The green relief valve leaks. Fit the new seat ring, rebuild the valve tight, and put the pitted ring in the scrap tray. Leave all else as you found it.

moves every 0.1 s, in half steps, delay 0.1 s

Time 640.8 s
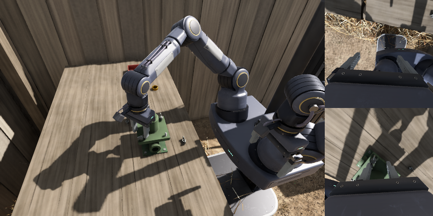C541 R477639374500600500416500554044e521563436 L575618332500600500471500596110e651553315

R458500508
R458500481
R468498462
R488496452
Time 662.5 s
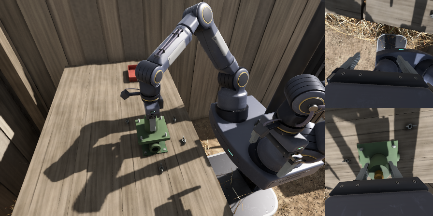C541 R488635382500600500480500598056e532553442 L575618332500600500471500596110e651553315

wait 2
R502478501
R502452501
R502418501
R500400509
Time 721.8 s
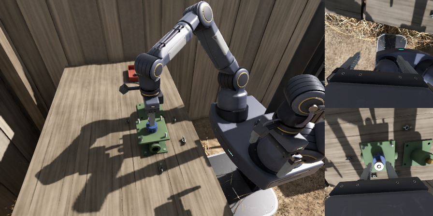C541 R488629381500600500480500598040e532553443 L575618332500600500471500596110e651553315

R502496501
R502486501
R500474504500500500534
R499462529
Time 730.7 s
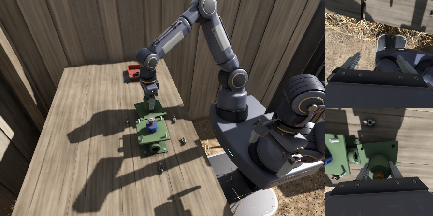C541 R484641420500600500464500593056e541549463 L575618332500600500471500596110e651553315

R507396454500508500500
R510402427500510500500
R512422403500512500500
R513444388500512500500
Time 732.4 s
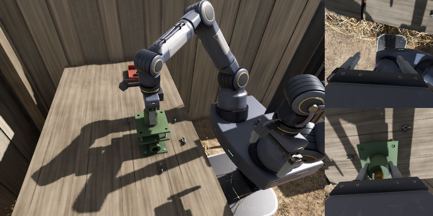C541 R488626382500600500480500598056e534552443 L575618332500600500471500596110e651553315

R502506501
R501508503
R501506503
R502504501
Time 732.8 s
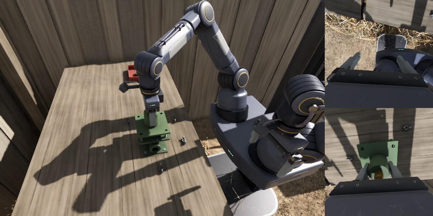C541 R488628382500600500480500598056e533552443 L575618332500600500471500596110e651553315

R502504501
R502506501
R502506501
R502506501
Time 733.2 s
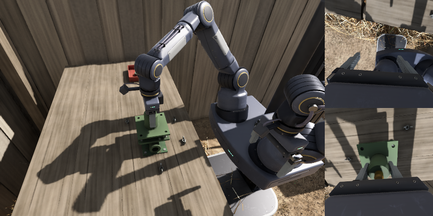C541 R488630382500600500480500598056e533552443 L575618332500600500471500596110e651553315

R502506501
R502506501
R502506501
R502506501
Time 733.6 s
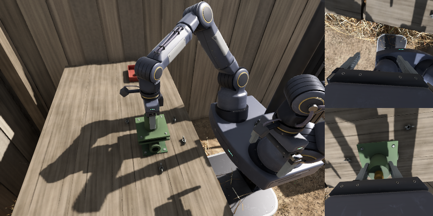C541 R488633382500600500480500598056e532553443 L575618332500600500471500596110e651553315

R502506501
R502504501
R502502501
hold
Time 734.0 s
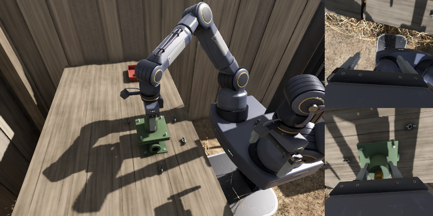C541 R488635381500600500480500598056e532553443 L575618332500600500471500596110e651553315

hold
R501496503
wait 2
R502498501499500502518
hold
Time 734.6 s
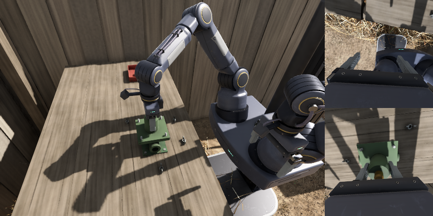C541 R488635382500600500480500598056e531553443 L575618332500600500471500596110e651553315

R502498501500500500500
hold
hold
hold
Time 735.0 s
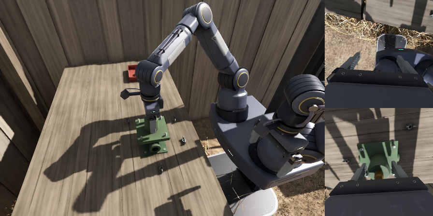C541 R488635382500600500480500598074e532553443 L575618332500600500471500596110e651553315

R502496501
R502478501
R502454501
R504428502
R497412505500500500470
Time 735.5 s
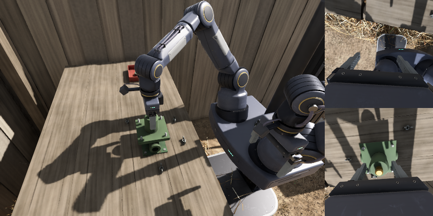C541 R488629381500600500480500598074e533552443 L575618332500600500471500596110e651553315

R472416524
R448442546500502500500
R429502561
R421558565500502500500
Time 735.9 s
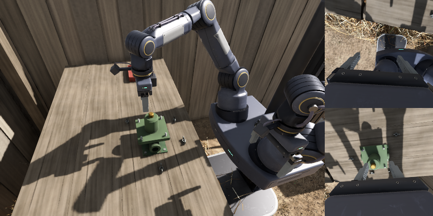C541 R480614388500600499481501598054e535551445 L575618332500600500471500596110e651553315

R421590565502504501500e454538517
R430596559
R446590547500502500500
R454586538500502500500
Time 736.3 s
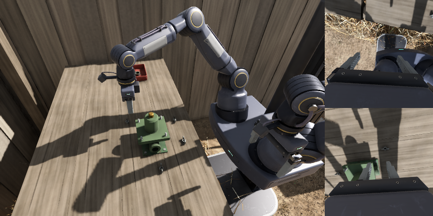C541 R464633401500600500483500599044e526558448 L575618332500600500471500596110e651553315

R470570525499502502500
R483558516
R494538508499502502500
R499520502
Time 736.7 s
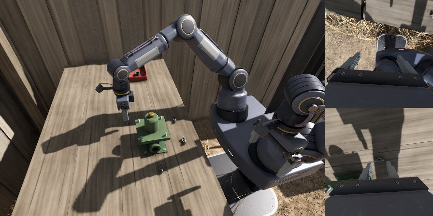C541 R457648406500600500484500599044e519565449 L575618332500600500471500596110e651553315

hold
R502500501
hold
hold
R502520501500498500500
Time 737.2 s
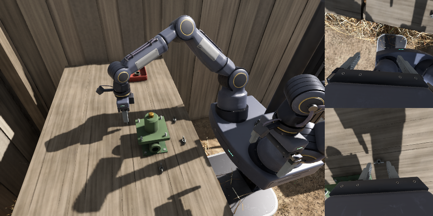C541 R457650406500600499485500599044e518566449 L575618332500600500471500596110e651553315

R502540501
R502536501
R502520501
R502508501
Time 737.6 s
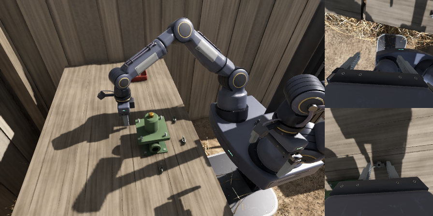C541 R457656406500600499484500599044e517568448 L575618332500600500471500596110e651553315

hold
hold
R502498501500500500474
hold
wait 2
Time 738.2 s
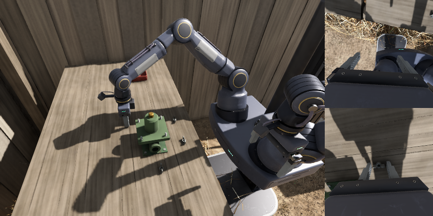C541 R457657406500600500484500599044e516568448 L575618332500600500471500596110e651553315

hold
hold
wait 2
R502486501
R503472499
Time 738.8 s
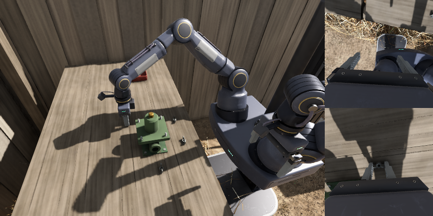C541 R457657406500600500484500599033e516568448 L575618332500600500471500596110e651553315

R507446495500498500500
R517424488
R532412471500498500500
R547418459
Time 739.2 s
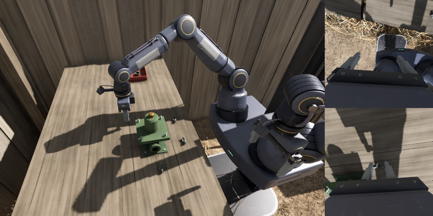C541 R459646405500600499483500599033e520564448 L575618332500600500471500596110e651553315

R552438454502498501500
R552458454500496500500
R546482461e512490495
R534500472501498498500
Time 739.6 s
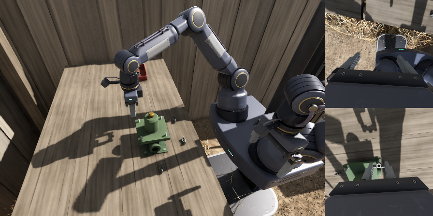C541 R469633395499600500481500598033e527557446 L575618332500600500471500596110e651553315

R518512487
R506514496
R502508501
hold
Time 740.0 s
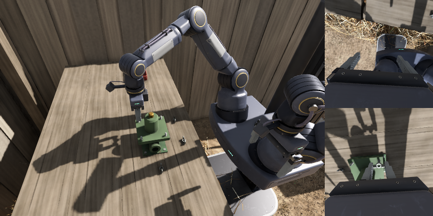C541 R474634391500600501480500598033e527557445 L575618332500600500471500596110e651553315

hold
R502502501
R500506500
R499508502
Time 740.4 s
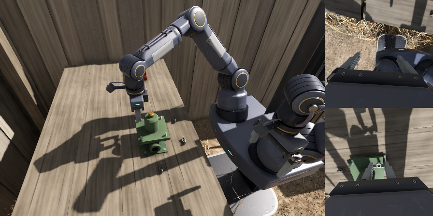C541 R474635391500600500480500598033e527557445 L575618332500600500471500596110e651553315

R499506502
R502504501
hold
R504500502
